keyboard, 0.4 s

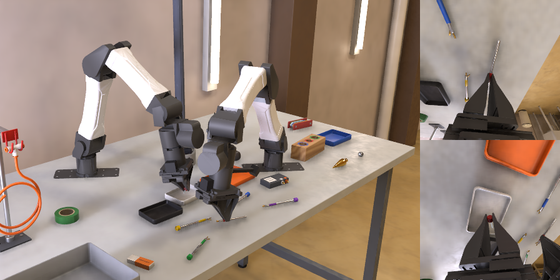R -55 644 1371, 19 98 -3, 96 -19 -21, 11. L 59 652 1212, -12 99 -9, 59 0 -81, 5. Camera 676, 1 34 94, 100 -2 0

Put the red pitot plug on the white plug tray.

R> d1 f12 x3 L> f10 w1 x3
